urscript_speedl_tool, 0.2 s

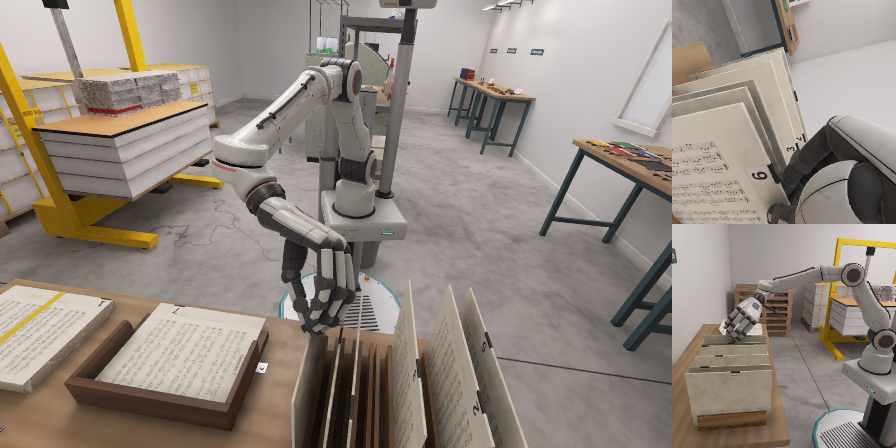R -16 375 331, 1 77 -64, 98 -12 -14, 0, tips 22 59 175, 30 78 178, 6 81 177, -18 76 173, -39 79 155. Camera 616, 3 51 86, 100 -5 0

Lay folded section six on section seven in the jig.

speedl(in_tool([-0.120, 0.016, -0.152, 0.01, -0.01, -0.03]), a=5)
rq_move(255)
set_thumb([0.004, 0.023, -0.012])
set_index([0.000, -0.025, -0.010])
set_middle([0.001, -0.008, -0.003])
set_ring([0.000, 0.000, 0.000])
set_little([0.000, 0.000, 0.000])
